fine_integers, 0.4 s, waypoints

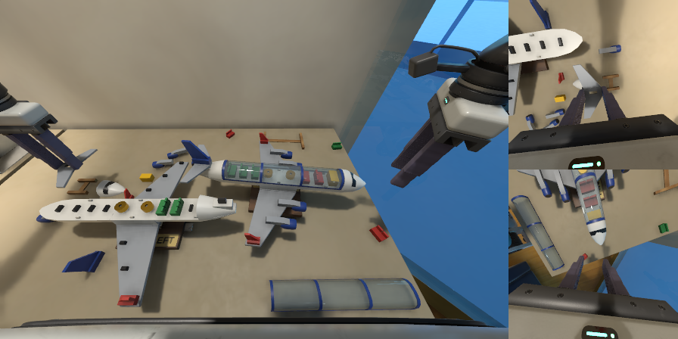R 382 -312 201, 0 0 -100, 87 -50 0, 45. L 464 512 139, 1 1 -100, -1 100 1, 41. Base. Head 0 49. Camera 148 0 476, 66 0 -75, 0 -100 0
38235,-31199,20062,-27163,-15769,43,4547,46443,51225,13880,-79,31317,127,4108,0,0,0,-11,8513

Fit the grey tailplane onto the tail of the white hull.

38232,-31204,20074,-27165,-15769,32,4547,43015,38732,20785,-76,31402,-4,3624,3,4,1,-24,8506
